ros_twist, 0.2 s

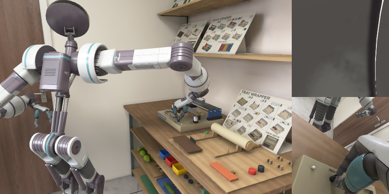R 369 -633 900, 26 18 -95, -32 94 9, 0, tips 21 45 153, 24 70 155, 8 55 86. L 154 340 844, -36 -28 -89, -25 95 -19, 93, tips 21 -1 153, 30 -115 154, 6 -115 154. Base. Camera -1045 -809 1397, 93 27 -24, 28 -96 -2

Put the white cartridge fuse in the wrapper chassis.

right_twist: {linear: {x: 0.000, y: 0.000, z: 0.000}, angular: {x: 0.00, y: 0.00, z: 0.00}}
right_gripper: {position: 0.003}
right_thumb: {thumb_x: 0.002, thumb_y: -0.018, thumb_z: -0.003}
right_index: {index_x: -0.003, index_y: 0.022, index_z: -0.002}
right_middle: {middle_x: 0.000, middle_y: 0.000, middle_z: 0.000}
left_twist: {linear: {x: 0.000, y: 0.000, z: 0.000}, angular: {x: 0.00, y: 0.00, z: 0.00}}
left_gripper: {position: 0.093}
left_thumb: {thumb_x: 0.000, thumb_y: 0.000, thumb_z: 0.000}
left_index: {index_x: 0.000, index_y: 0.000, index_z: 0.000}
left_middle: {middle_x: 0.000, middle_y: 0.000, middle_z: 0.000}
cmd_vel: {linear: {x: 0.000, y: 0.000}, angular: {z: 0.00}}
